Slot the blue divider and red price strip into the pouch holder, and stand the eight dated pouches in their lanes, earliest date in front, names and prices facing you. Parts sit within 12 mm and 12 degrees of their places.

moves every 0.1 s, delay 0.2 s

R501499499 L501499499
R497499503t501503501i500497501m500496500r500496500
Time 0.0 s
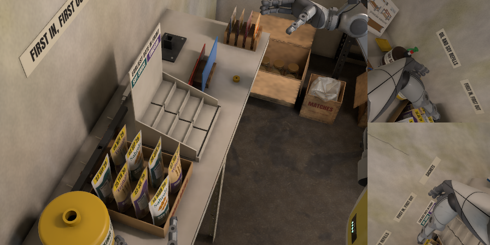C552 R566707507412498452452502588104t509490633i525612635m507613635r489613631e670779491 L481726352469498595592476530104t509510633i525388635m507387635r489387631e542787256

R490499509t501507501i500493501m500493500r500493500
R486499514t502510500i500490500m500490500r500490500
R485499515t502511500i500490499m500489500r500490500
R489499510t502509499i500491499m500489500r500489500
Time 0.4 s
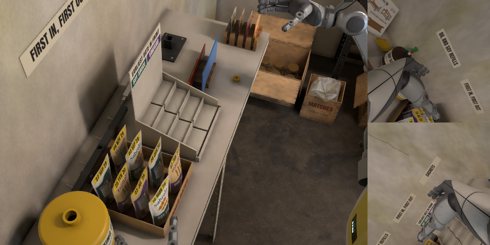C552 R562707511412498452452502588092t510497634i525604636m506606635r489606631e667778493 L481726352468498595592476530104t509510633i525388635m507387635r489387631e542786256

R496498504t501509500i500491500m500489500r500489500
Rt502509500i500490500m500489500r500489500
R502498498t502510500i500490500m500489500r500489500
Rt502511500i500489500m500489500r500489500
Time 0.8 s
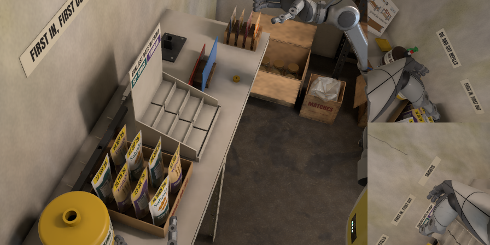C552 R559707514412498452452503588067t512509634i525593635m506592635r489592631e664777495 L481726352468498595592476530104t509510633i525388635m507387635r489387631e542786256

Rt502511500i500489500m500489500r500489500
Rt502510500i500489500m500489500r500489500
R502498497t501509500i500489500m500489500r500490500
Rt501509500i500495500m500495500r500495500
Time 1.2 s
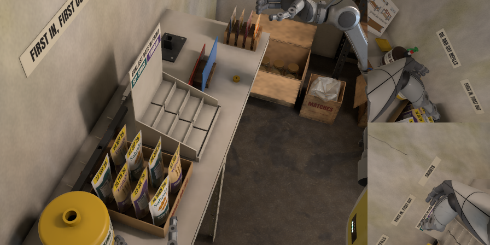C552 R559707514412498452452503588040t514522634i525579635m506578635r489578631e664777495 L481726352468498595592476530104t509510633i525388635m507387635r489387631e542786256

R502498498t500502500i500495500m500496500r500496500
Rt500502500
Rt500499500i500499500m500499500
Rt500507499i500496499m500497499
R500496497498499502500t500502500i500499500m500500499
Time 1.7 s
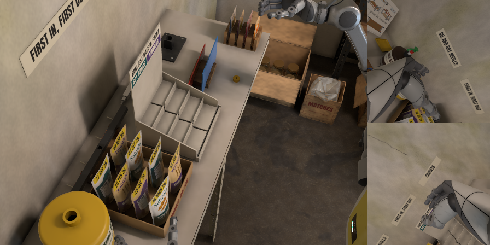C552 R560706514412498452452503588027t515528634i525571635m506571635r489571631e665776495 L481726352468498595592476530104t509510633i525388635m507387635r489387631e542786256

R499489494494497506500t500503500i500498500m500499500e496501501
R497481491488494510500t500507498i499496499m500498499e492500503
R496472490482491515500t500499500i500501500m500501500e488502504
R496464490475488519500t500498501e483503505
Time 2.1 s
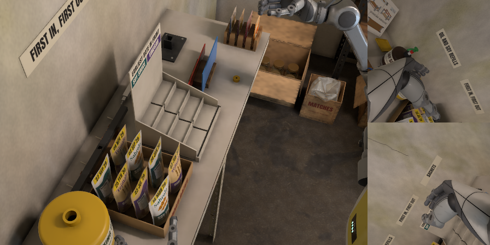C552 R559702512415486449448507585020t516532633i525568635m506569635r489571631e663777495 L481726352468498595592476530104t509510633i525388635m507387635r489387631e542786256

R499458493467484523500m500502501e481504505
R502454500460481526500e478505505
R504454512453477527500e474505505
R504459525446474527500e470504506
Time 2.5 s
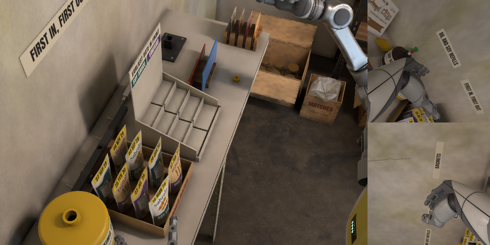C552 R559682510440437451426522563024t515531634i525570635m506571635r489571631e655778497 L481726352468498595592476530104t509510633i525388635m507387635r489387631e542786256

R500469540439471526500e468504506
R492484552434469525500e467502506
R480502560431467524500e466500505 L501499498
R466522562428467522500e466499505
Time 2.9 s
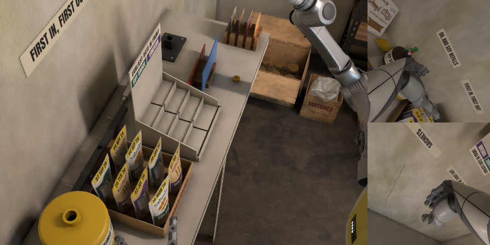C552 R559668529482402511402519504024t515530634i525570635m506571635r489571631e642779500 L481726352468498595592476530104t509510633i525388635m507387635r489387631e542786256

R451543557425469518500e466496505
R437563545425472513500e467495504
R432577529426477509500e469491504
R435585513431484503500e474488505
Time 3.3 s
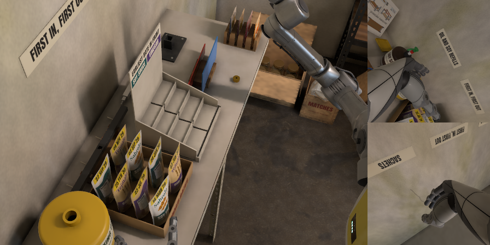C552 R539687557480457588412469464024t515530634i525570635m506571635r489571631e627778502 L481726352468498595592476530104t509510633i525388635m507387635r489387631e542786256

R445589499437492496500e478485506
R460588492444498490500e482483506
R476583488452503485500e486482506
R491574487460507482500e489483506
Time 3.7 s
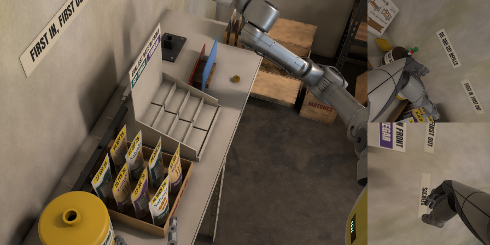C552 R514729559469544584414449494024t515531634i525570635m506571635r489571631e617773503 L481726352468498595592476530104t509510633i525388635m507387635r489387631e542786256

R504564488468510481500e491484506
R512552490475510482500e494485505
R516541492481509483500e495487504
R516529493486508486500e495490503
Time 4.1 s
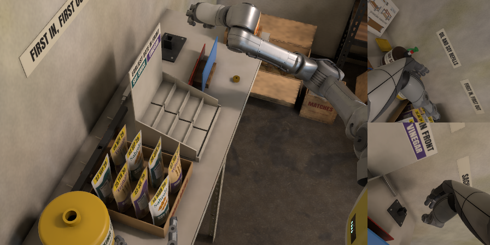C552 R515760554496584554406478526024t515531634i525570635m506571635r489571631e614767506 L481726352468498595592476530104t509510633i525388635m507387635r489387631e542786256

R514520494490506489500e495493502
R509510496494504493500e496495501
R505504497497502497500e497496501
Re498499500
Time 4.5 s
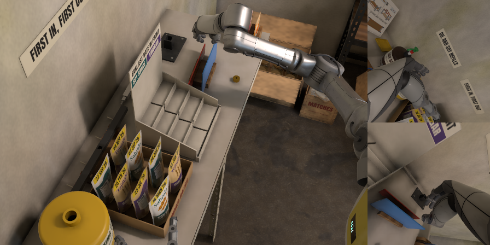C552 R521770551515590540407499536024t515531634i525570635m506571635r489571631e614764507 L481726352468498595592476530104t509510633i525388635m507387635r489387631e542786256

hold
hold
R501506499
R501514499
R501516499
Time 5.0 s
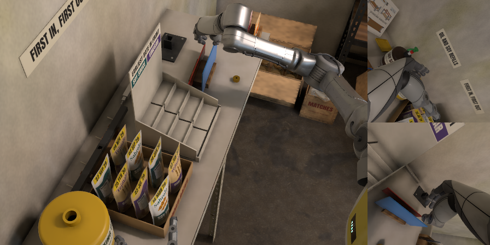C552 R522771551516591539407500537024t515531634i525570635m506571635r489571631e614764507 L481726352468498595592476530104t509510633i525388635m507387635r489387631e542786256

R501514499
R501512499
R501512499
R502511499
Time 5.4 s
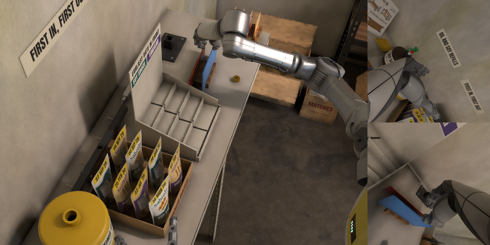C552 R522778551516591539407500537024t515531634i525570635m506571635r489571631e615768505 L481726352468498595592476530104t509510633i525388635m507387635r489387631e542786256

R501509499
R501504498
hold
hold
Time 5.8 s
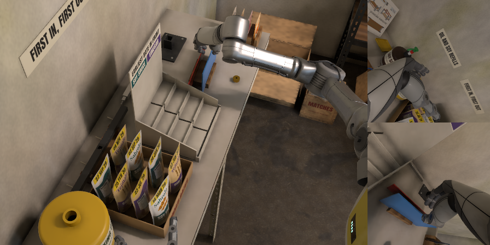C552 R522783551516591539407500537024t515531634i525570635m506571635r489571631e616770505 L481726352468498595592476530104t509510633i525388635m507387635r489387631e542786256

hold
R501506499
R501514500
R501518500
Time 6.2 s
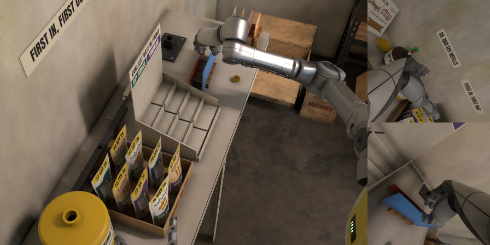C552 R522784551516591539407500537024t515531634i525570635m506571635r489571631e617771504 L481726352468498595592476530104t509510633i525388635m507387635r489387631e542786256

R501517499
R501515498
R501513498
R501508499
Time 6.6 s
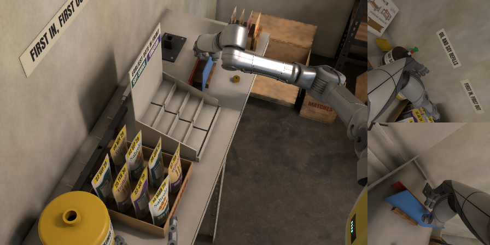C552 R522792551516591539407500537024t515531634i525570635m506571635r489571631e618775503 L481726352468498595592476530104t509510633i525388635m507387635r489387631e542786256

hold
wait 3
Rt501509500i500494500m500494500r500494500
Rt502513499i500490498m500492499r500495501
Rt502514499i500490498m500492499r500495501
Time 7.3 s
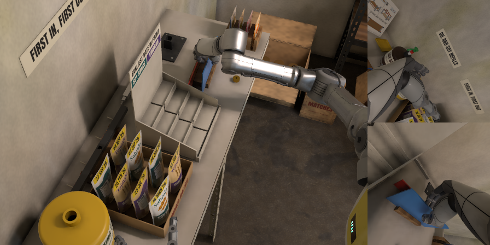C552 R522794551516591539407500537024t515531634i525570635m506571635r489571631e618776502 L481726352468498595592476530104t509510633i525388635m507387635r489387631e542786256

Ri499489496m500491497r500494500
Rt501505499i499490496m500491497r500493499
Rt501506498i498490496m500491497
Rt502511496i498490495m499491496
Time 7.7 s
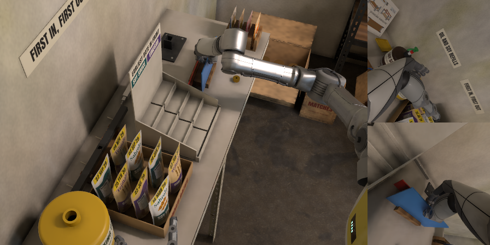C552 R522794551516591539407500537001t517543634i525559633m506561634r489563632e618776502 L481726352468498595592476530104t509510633i525388635m507387635r489387631e542786256

Rt503516495i498489495m499491496
Rt504521492m499490494r500499500
Rt505523491i498490495m499490494
Rt505524491i497490495
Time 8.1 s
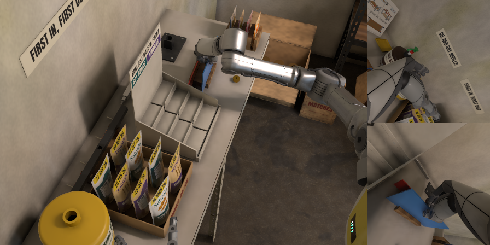C552 R522794551516591539407500537000t517541635i525556632m506557633r489560632e618776502 L481726352468498595592476530104t509510633i525388635m507387635r489387631e542786256

hold
hold
hold
hold
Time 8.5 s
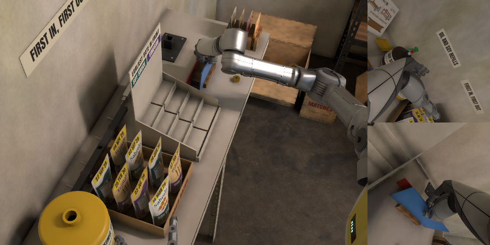C552 R522794551516591539407500537000t517542634i523557632m504557633r489559631e618776502 L481726352468498595592476530104t509510633i525388635m507387635r489387631e542786256

R501489499
R501477499
R501461498
R501449498
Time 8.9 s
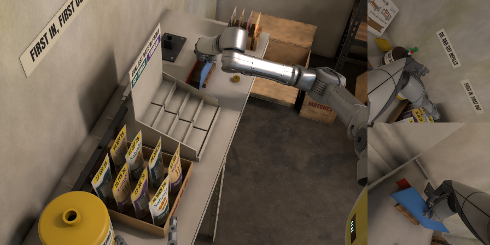C552 R522790551516591539407500537000t517542634i523557632m504557633r489559631e618774503 L481726352468498595592476530104t509510633i525388635m507387635r489387631e542786256

R499445495500498500500
R498450490499494500500
R496460480499487500500
R494471470500480499500
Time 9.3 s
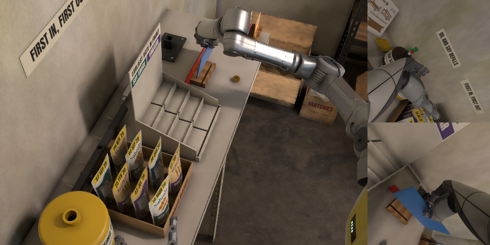C552 R521769549514591539406500533000t517542634i523557632m504556633r489559631e614763507 L481726352468498595592476530104t509510633i525388635m507387635r489387631e542786256

R492480461500473499500
R489485454500468499500
R488487451500465498500
R488487450500464498500
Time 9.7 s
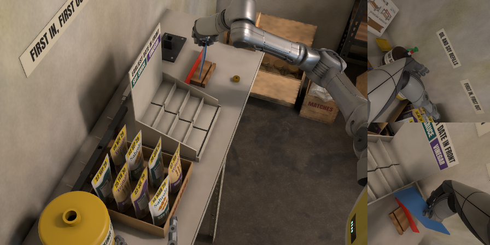C552 R517760534500590543400502496000t517542635i523557632m504556632r489559631e615759508 L481726352468498595592476530104t509510633i525388635m507387635r489387631e542786256

R488488450499464499500
R487491450499464499500
R487497451500465499500
R488502453500466499500e477504495
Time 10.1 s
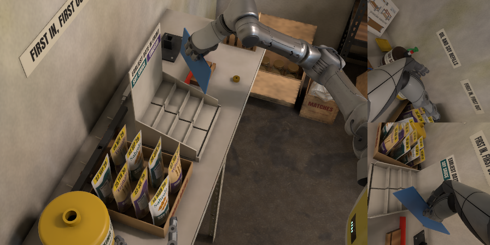C552 R510755512480590538416505445000t517542635i523557632m504556632r489559631e611756508 L481726352468498595592476530104t509510633i525388635m507387635r489387631e542786256

R489507459500470499500
R491511467500476499500
R495514477500484500500
R498514486499490500500
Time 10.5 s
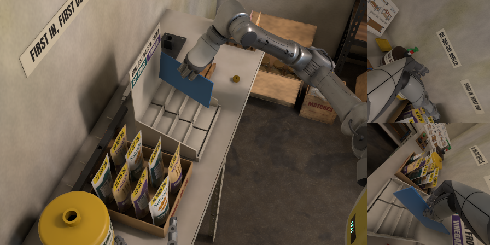C552 R505758495467590528448507415000t517542635i523557632m504556632r489559631e603758506 L481726352468498595592476530104t509510633i525388635m507387635r489387631e542786256

R500513494
R500509498500499500500
R501504498
R501500498
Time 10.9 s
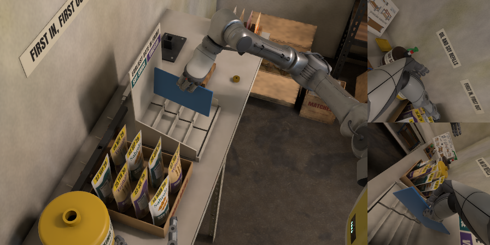C552 R504764492465591524456507411000t517542635i523557632m504556632r489559631e603761505 L481726352468498595592476530104t509510633i525388635m507387635r489387631e542786256

hold
hold
R500501500500498499500
R499504500501496497500
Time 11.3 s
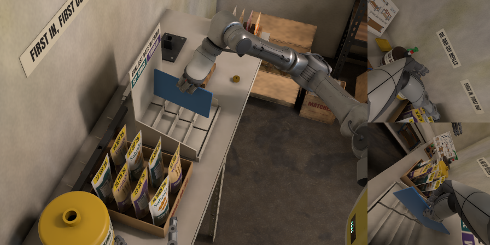C552 R504764491465591524455507411000t517542635i523557632m504556632r489559631e603762505 L481726352468498595592476530104t509510633i525388635m507387635r489387631e542786256

R498507500502493495500
R497509500503491494500
R497508501503492494500
R499505500503494496500
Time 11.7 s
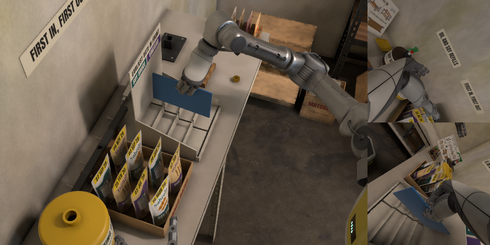C552 R503768492469592523465512407000t517542635i523557632m504556632r489559631e599760505 L481726352468498595592476530104t509510633i525388635m507387635r489387631e542786256

R500501499
R501499499
R501498499500500500500
hold
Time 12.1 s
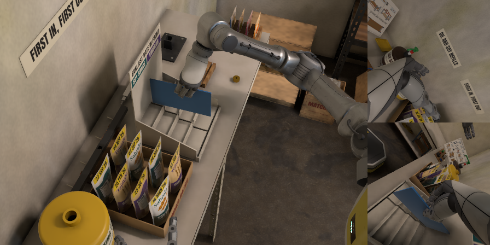C552 R502770492471593524470515406000t517542635i523557632m504556632r489559631e597759504 L481726352468498595592476530104t509510633i525388635m507387635r489387631e542786256

R501499499
R501502498
R501504498501501499500
R501506499
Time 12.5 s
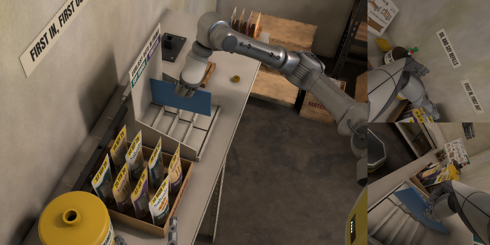C552 R502770492472593524471515406000t517542635i523557632m504556632r489559631e597759504 L481726352468498595592476530104t509510633i525388635m507387635r489387631e542786256

R501506499
R501507499
R501506499
hold
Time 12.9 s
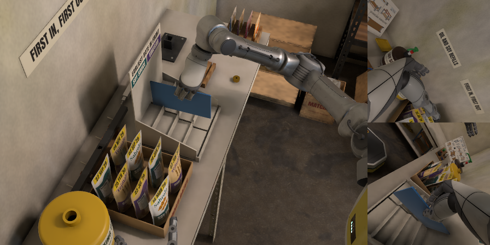C552 R502774492473593525470516406000t517542635i523557632m504556632r489559631e597760504 L481726352468498595592476530104t509510633i525388635m507387635r489387631e542786256

hold
hold
hold
R500506499
R500514499
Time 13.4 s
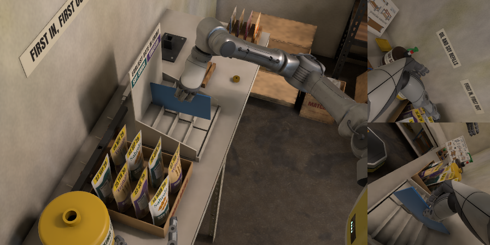C552 R502775492473593525470516406000t517542635i523557632m504556632r489559631e597761504 L481726352468498595592476530104t509510633i525388635m507387635r489387631e542786256

R500519499500500501500
R501522499
R501523499
R500522499501500501500
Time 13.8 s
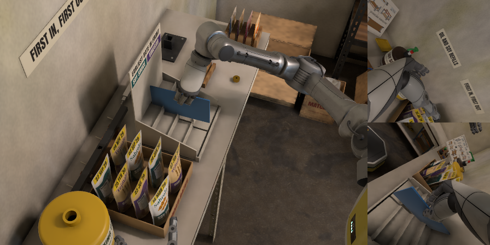C552 R501782493472593525470516406000t517542635i523557632m504556632r489559631e599765503 L481726352468498595592476530104t509510633i525388635m507387635r489387631e542786256

R499519499501500502500
R500516499
R501512498501500503500
R502508498501500503500
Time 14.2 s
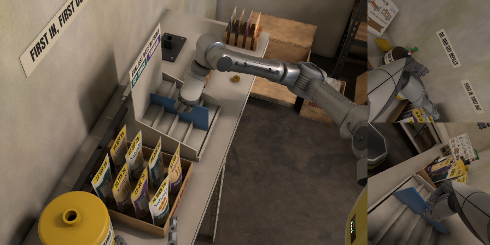C552 R501792493471592525470516406000t517542635i523557632m504556632r489559631e601770502 L481726352468498595592476530104t509510633i525388635m507387635r489387631e542786256

R502503499501500502500
R501500499
hold
hold
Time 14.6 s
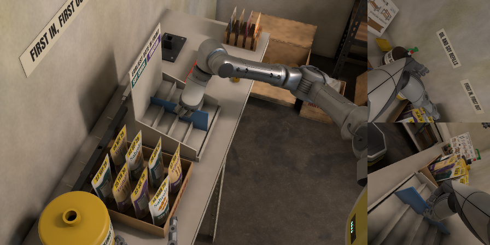C552 R501795493468591526469516406000t517542635i523557632m504556632r489559631e603772502 L481726352468498595592476530104t509510633i525388635m507387635r489387631e542786256

Rt501504499i500493498m501498500
Rt500501500i500498499m500499500
Rt500501500i500501500m500501500
Rt500501500r500501500
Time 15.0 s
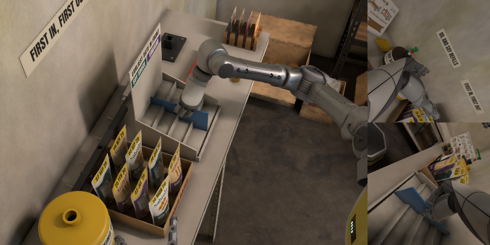C552 R501795492468591527469516406000t517540635i523557632m505556633r489559631e603772502 L481726352468498595592476530104t509510633i525388635m507387635r489387631e542786256

Rt500501499i500502500r500502500
Rt500500499m500501500r500502500
Rt500498499i500503500m499504500r500504500
Rt499493499i500509501m500508501r500508500
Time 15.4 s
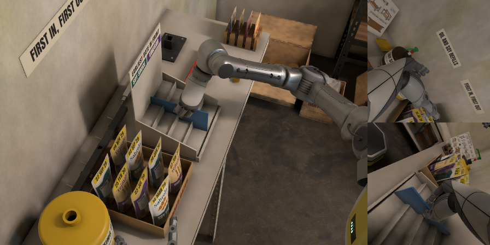C552 R501795493468591526469516406002t517540635i523559632m504558633r489560631e603772502 L481726352468498595592476530104t509510633i525388635m507387635r489387631e542786256

Rt499493500i501510503m500508502r500508500
Rt499495500i501508502m501506502r500505500
Ri502504501m501503501
Ri501501501m502502501
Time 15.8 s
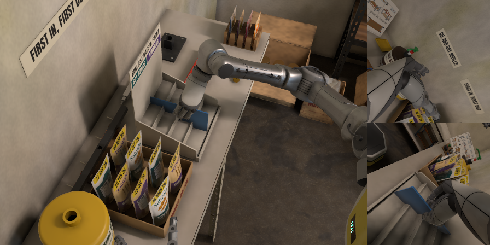C552 R501795493468591526469516406018t516533634i523569635m504566634r489568631e603772502 L481726352468498595592476530104t509510633i525388635m507387635r489387631e542786256

Ri501500501
Ri500498501
hold
R501497499t500501500i500498500
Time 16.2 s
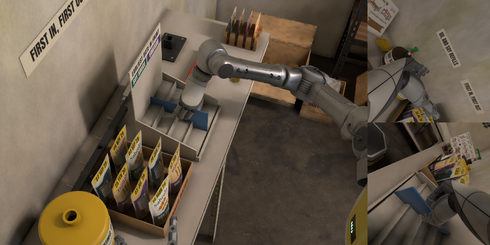C552 R501795493468591526469516406020t516533634i525570636m506568635r489568631e603772502 L481726352468498595592476530104t509510633i525388635m507387635r489387631e542786256

R501489499
R501480499
R501471499
R501467501499501500500
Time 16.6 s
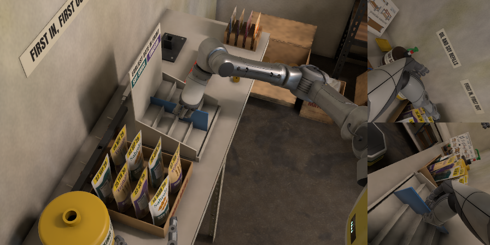C552 R501791493468591527469517406018t516534634i525568636m506568635r489568631e603770502 L481726352468498595592476530104t509510633i525388635m507387635r489387631e542786256

R502474507499505498500
R502484514498511496500
R503493524496519495500
R504498533494525494500e498496501
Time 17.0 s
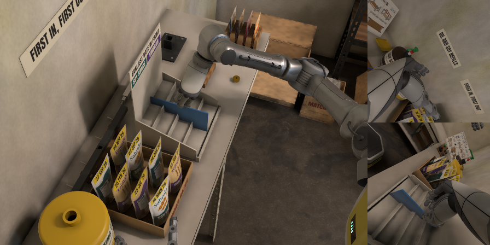C552 R501781496473592527462516409018t516534634i525568636m506568635r489568631e601764504 L481726351468498595592476530104t509510633i525388635m507387635r489387631e542786256

R506500540492530493500e498496501
R506500543491532493500
R506501545490533494500
R507501545490534495500
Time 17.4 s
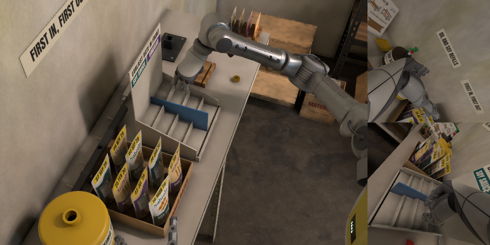C552 R504781513494597523429512431018t516534634i525568636m506568635r489568631e601761505 L481726352468498595592476530104t509510633i525388635m507387635r489387631e542786256

R508502546490534497500
R508501546489534499500
R509502546489534500500
R509502546489534501500
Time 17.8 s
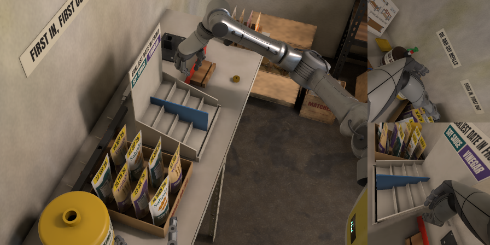C552 R507782532507600505404508472018t516534634i525568636m506568635r489568631e602759506 L481726352468498595592476530104t509510633i525388635m507387635r489387631e542786256

R509502547490533503500
R510502546490530504500
R510502544491524505500
R509503542492518506500
